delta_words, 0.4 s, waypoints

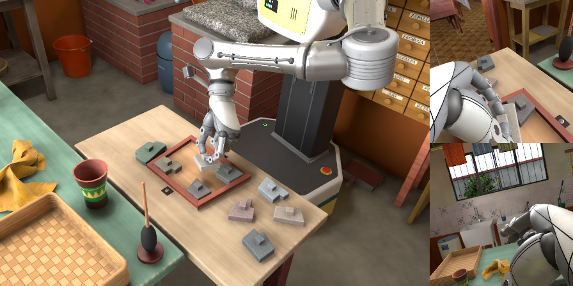R -139 356 1104, 10 51 -85, -86 -39 -33, 104, tips 9 -10 133, 25 112 135, 7 113 135, -11 113 131. L 2 614 709, -38 90 -22, -52 -1 85, 3, tips 18 -38 122, 20 -65 124, 7 -48 68, -11 -47 60. Camera 1365, 3 63 78, 100 -4 0

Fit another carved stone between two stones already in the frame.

R right 0 tipaway 0 L right 14 down 10 near 28 ccw 15 close 3t501486494i501513492m500500500r500501500
